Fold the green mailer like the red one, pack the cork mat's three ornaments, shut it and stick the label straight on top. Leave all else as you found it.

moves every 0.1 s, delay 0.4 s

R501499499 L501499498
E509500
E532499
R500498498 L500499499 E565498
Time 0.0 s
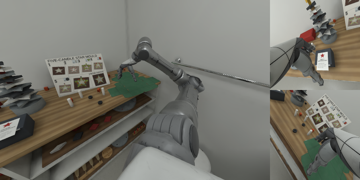C533 R483563389500600500409500542104t509490633i525612635m507613635r489613631e577561359 L366553308500600500591500458104t509510633i525388635m506387635r489387631e379510210 E435533

E598497
E625496
E640495
E641495
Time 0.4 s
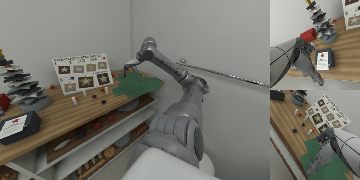C533 R494563390500600500412500548104t509490633i525612635m507613635r489613631e585561353 L372553316500600500588500452104t509510633i525388635m506387635r489387631e378510218 E439533

E628496
E602497
E567498
hold
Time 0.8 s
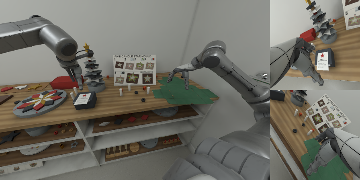C532 R574564369500600500448500585104t509490633i525612635m507613635r489613631e636562292 L432554366500600500552500415104t509510633i525388635m506387635r489387631e388511278 E468532

hold
hold
hold
hold
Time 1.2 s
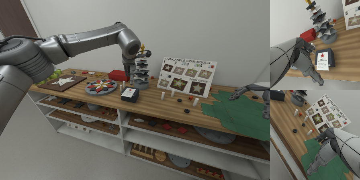C532 R625564324500600500488500599104t509490633i525612635m507613635r489613631e650562229 L494554380500600500512500401104t509510633i525388635m506387635r489387631e418511318 E493532

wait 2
R499498499 L499498498
R499495499e500495500 L499494498e502496501
R499490499e500490500 L499490499e502492501
R499486498e500486500 L499486499e502488501
R499482498e500483501 L499483499e502485501
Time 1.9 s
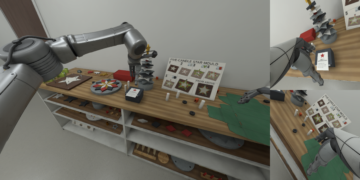C532 R628564321500600500491500600104t509490633i525612635m507613635r489613631e650562225 L499554380500600500510500400104t509510633i525388635m506387635r489387631e421511320 E494531

R499478499e500479501 L499479499e502480501
R499475499e500476501 L499476498e502478500
R499472499e501475503 L499472498e503477500
R499473498e501476503 L499473499e503478500
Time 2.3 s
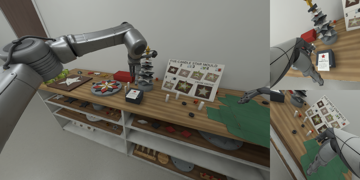C532 R628564321500600500491500600104t509490633i525612635m507613635r489613631e649563225 L499554380500600500510500400104t509510633i525388635m506387635r489387631e421512320 E494531

R499477499e500478501 L499477499e502480501
R499478499e500478501 L499478499e502480501
R499477499e500477501 L499477499e502479501
R499477498e500477500 L499477498e502478501
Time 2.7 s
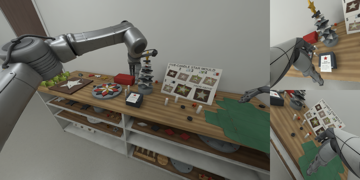C532 R628562321500600500491500600104t509490633i525612635m507613635r489613631e650563225 L499552380500600500510500400104t509510633i525388635m506387635r489387631e421512320 E494531

R499477498e500477500 L499477498e502479501
R499476499e500477501 L499477498e502479500
R499478499e500478501 L498478499e502480500
R499479499e500480501 L498479499e502481501
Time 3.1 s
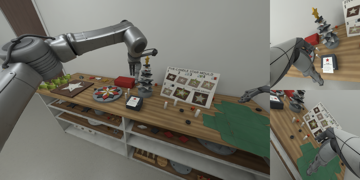C532 R628562321500600500491500600104t509490633i525612635m507613635r489613631e650562225 L499552380500600500510500400104t509510633i525388635m506387635r489387631e421512319 E494531

R499479498e500479500 L499480499e502481501
R499479498e500479500 L499480498e502481501
R499478498e500479501 L499478498e502481501
R499478499e500478501 L499478498e502480501
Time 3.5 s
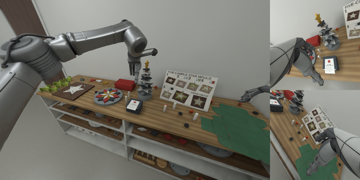C532 R628562321500600500491500600104t509490633i525612635m507613635r489613631e650562225 L498552380500600500510500400104t509510633i525388635m506387635r489387631e421511319 E494531

R499477499e500477501 L499478499e502479501
R499477499e500477501 L499477499e502479501
R498477499e500477501 L499477499e502479501
R498476498e500476501 L499476498e502478501
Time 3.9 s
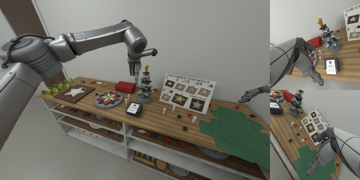C532 R628562320500600500491500600104t509490633i525612635m507613635r489613631e650562225 L498552380500600500510500400104t509510633i525388635m506387635r489387631e421511319 E494531

R499476498e500476501 L499476498e502478501
R499476498e500476501 L499476498e502478501
R499475499e500476501 L498476499e502478501
R499475499e500475501 L498475499e502478500
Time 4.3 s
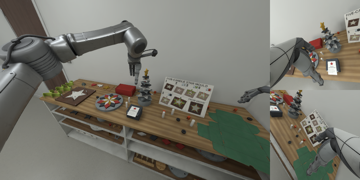C532 R628563321500600500491500600104t509490633i525612635m507613635r489613631e649563225 L499553380500600500510500400104t509510633i525388635m506387635r489387631e421512319 E494531

R499477499e500477501 L499477499e502479500
R499478498e500478501 L499478498e503480501
R499479498e500479501 L499479498e502481501
R498480498e500480500 L499480498e502482501
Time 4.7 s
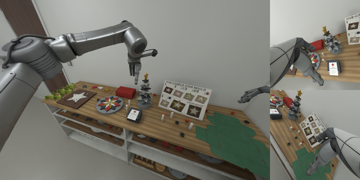C532 R628562321500600500491500600104t509490633i525612635m507613635r489613631e649563225 L498552380500600500510500400104t509510633i525388635m506387635r489387631e421512319 E494531

R498482499e500481500 L499483499e502483502
R499486499e500484499 L499487499e502486502
R499491499e500489499 L498492498e501491501
R499495498 L499495498
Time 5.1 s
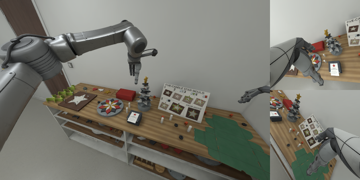C532 R628562320500600500491500600104t509490633i525612635m507613635r489613631e649561225 L498552380500600500510500400104t509510633i525388635m506387635r489387631e421510319 E494531

hold
hold
hold
hold
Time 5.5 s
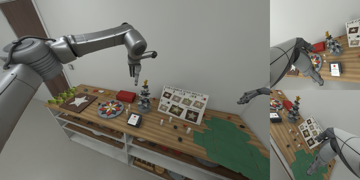C532 R628564321500600500491500600104t509490633i525612635m507613635r489613631e649562224 L498554380500600500510500400104t509510633i525388635m506387635r489387631e420511320 E494531

R499499499 L498499498
R502503500501502501500
R508513502501506502500e498515500
R515525504501510504500e496528500
R519539508501513507500e492542503
R518553513502515508500e487553505
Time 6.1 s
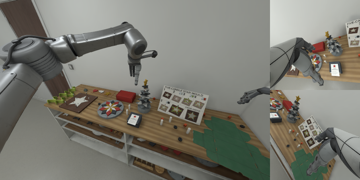C532 R628564320500600500491500600104t509490633i525612635m507613635r489613631e649562224 L499554380500600500510500400104t509510633i525388635m506387635r489387631e420511320 E494531

R512565518501516509500e482560509
R499575523500516509500e474568515
R485581528500514507500e467570522
R471582531498509502500e462566526
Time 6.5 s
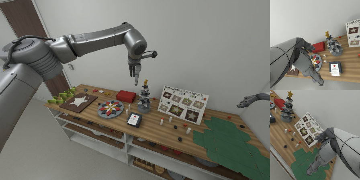C532 R634575323493600501504499600104t509490633i525612635m507613635r489613631e648574224 L499554380500600500510500400104t509510633i525388635m506387635r489387631e421511320 E494531

R459579531497503497500e459558529
R450570530497499493500e458550530
R443559528497496491500e458543530
R439546525499494491500e459536529
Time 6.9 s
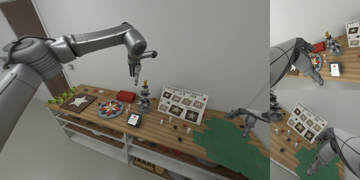C532 R634606333481598504526501596104t509490633i525612635m506613635r489613631e637601230 L498554380500600500510500400104t509510633i525388635m506387635r489387631e420511320 E494531

R440533522500493492500e462528526
R447522517501494493500e468521522
R458513513502495494500e476514517
R472507507502496496500e484509511
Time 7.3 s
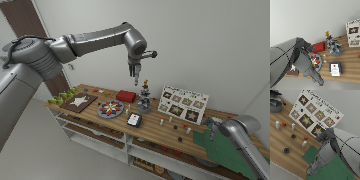C532 R615637346488599499527504596104t509490633i525612635m506613635r489613631e620623242 L498554380500600500510500400104t509510633i525388635m506387635r489387631e420511319 E494531

R486503502
hold
hold
R500498499
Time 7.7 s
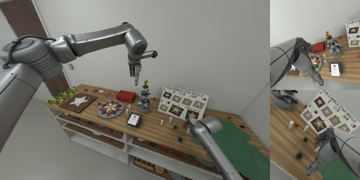C532 R594648354499600499519501598104t509490633i525612635m506613635r489613631e607632251 L499554380500600500510500400104t509510633i525388635m506387635r489387631e421511319 E494531

L498499499
hold
hold
R498497498
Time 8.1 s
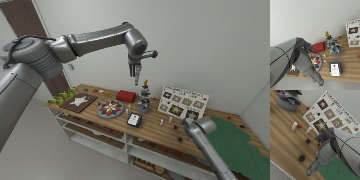C532 R591649355500600500517500599104t509490633i525612635m506613635r489613631e604634252 L499554380500600500510500400104t509510633i525388635m506387635r489387631e421511319 E494531

hold
hold
hold
R499509499t500503501i500497501m500497500r500497500
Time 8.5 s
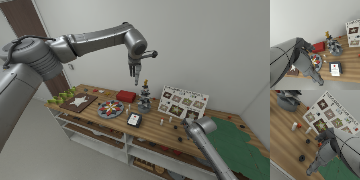C532 R591649355500600500517500599104t509490633i525612635m506613635r489613631e605633252 L499554380500600500510500400104t509510633i525388635m506387635r489387631e421511319 E494531

R499520499t501507501i500493501m500493500r500493500
R499524498t501509500i500490500m500490500r500490500
R499524498t502510500i500490499m500489500r500489500
R499524499t499500500i500502500m500499500r500495500
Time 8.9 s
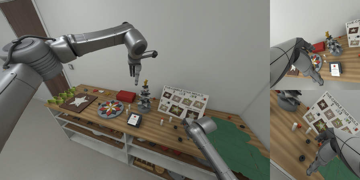C532 R590649355500600500517500599104t509490633i525612635m506613635r489613631e605633252 L499554380500600500510500400104t509510633i525388635m506387635r489387631e421511319 E494531

R499523499t500507501i500498501m500497500r500496500
R499522499t500503500i500496500m500497500
R499521499t500501499i500498499
R499518499t500500499i500499499
